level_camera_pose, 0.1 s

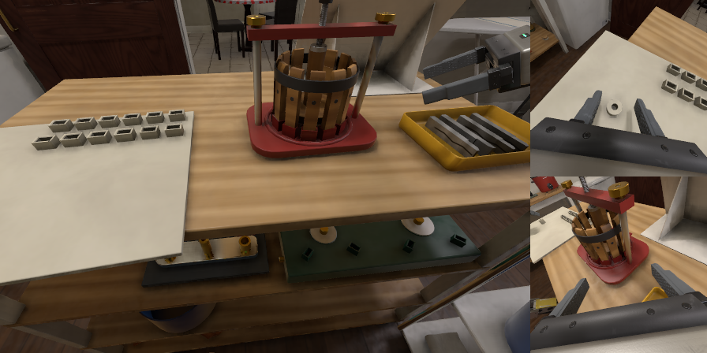R 289 152 391, -75 53 39, 46 0 89, 110. L -526 204 228, -32 71 63, 89 0 46, 58. Base. Head 5 44. Camera 283, 0 70 72, 100 0 0
R572538348425553539546500589110 L368551307468571563589500546058 B500500500 E500500

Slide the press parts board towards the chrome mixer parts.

L369552307 E501500
